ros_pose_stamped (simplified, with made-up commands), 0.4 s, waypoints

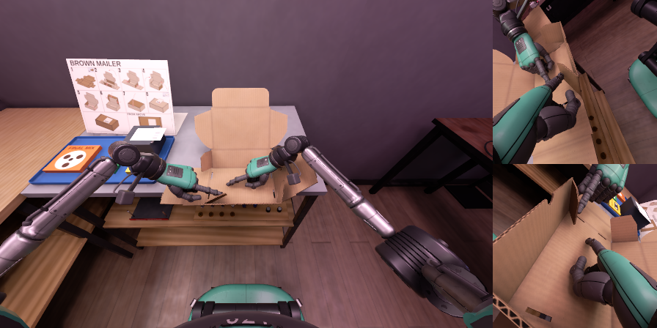R 471 -37 783, 0 1 -100, 5 100 1, 0, tips 33 79 83, 28 145 94, 4 36 76, -9 33 67, -19 34 62. L 403 183 823, 0 8 -100, -16 98 8, 0, tips 37 -83 86, 29 -148 92, 6 -35 72, -9 -33 67, -20 -34 62. Base. Head 0 41. Camera 140 0 1285, 66 0 -75, 0 -100 0
right_pose: {position: {x: 0.4713, y: -0.0366, z: 0.7828}, orientation: {x: -0.024, y: -1.000, z: -0.003, w: 0.000}}
right_gripper: {position: 0.0000}
right_thumb: {thumb_x: 0.0331, thumb_y: 0.0789, thumb_z: 0.0834}
right_index: {index_x: 0.0279, index_y: 0.1452, index_z: 0.0943}
right_middle: {middle_x: 0.0044, middle_y: 0.0359, middle_z: 0.0760}
right_ring: {ring_x: -0.0091, ring_y: 0.0328, ring_z: 0.0673}
right_little: {little_x: -0.0194, little_y: 0.0339, little_z: 0.0624}
left_pose: {position: {x: 0.4027, y: 0.1829, z: 0.8226}, orientation: {x: -0.083, y: 0.996, z: 0.039, w: 0.003}}
left_gripper: {position: 0.0000}
left_thumb: {thumb_x: 0.0367, thumb_y: -0.0831, thumb_z: 0.0863}
left_index: {index_x: 0.0293, index_y: -0.1476, index_z: 0.0917}
left_middle: {middle_x: 0.0055, middle_y: -0.0352, middle_z: 0.0724}
left_ring: {ring_x: -0.0089, ring_y: -0.0328, ring_z: 0.0671}
left_little: {little_x: -0.0200, little_y: -0.0338, little_z: 0.0624}
base: {forward: 0.0000, left: 0.0000, turn_left: 0.000}
head: {pan: -0.001, tilt: 0.718}

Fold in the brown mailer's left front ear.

right_pose: {position: {x: 0.4703, y: -0.0380, z: 0.7753}, orientation: {x: -0.023, y: -1.000, z: 0.009, w: 0.004}}
right_thumb: {thumb_x: 0.0349, thumb_y: 0.0831, thumb_z: 0.0844}
right_index: {index_x: 0.0249, index_y: 0.1400, index_z: 0.1005}
right_middle: {middle_x: 0.0071, middle_y: 0.0354, middle_z: 0.0672}
right_ring: {ring_x: -0.0096, ring_y: 0.0326, ring_z: 0.0679}
right_little: {little_x: -0.0184, little_y: 0.0340, little_z: 0.0625}
left_pose: {position: {x: 0.4087, y: 0.2387, z: 0.8235}, orientation: {x: -0.122, y: 0.992, z: 0.019, w: 0.004}}
left_thumb: {thumb_x: 0.0365, thumb_y: -0.0829, thumb_z: 0.0859}
left_index: {index_x: 0.0258, index_y: -0.1505, index_z: 0.0875}
left_middle: {middle_x: 0.0061, middle_y: -0.0349, middle_z: 0.0725}
left_ring: {ring_x: -0.0088, ring_y: -0.0330, ring_z: 0.0672}
left_little: {little_x: -0.0197, little_y: -0.0339, little_z: 0.0624}
base: {forward: -0.0001, left: 0.0000, turn_left: 0.000}
